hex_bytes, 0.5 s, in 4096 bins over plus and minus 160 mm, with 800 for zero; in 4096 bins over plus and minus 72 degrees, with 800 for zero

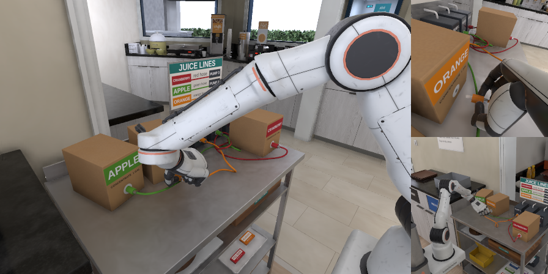R -80 474 641, -26 91 32, 77 0 63, 3, tips 22 50 154, 26 83 156, 9 64 89, -14 60 80, -31 59 72. Base. Camera 504, 1 44 90, 100 -2 0

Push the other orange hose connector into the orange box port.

7FD8048187FA7FE802FFF800800800800800800800800800800800800800800800800800800
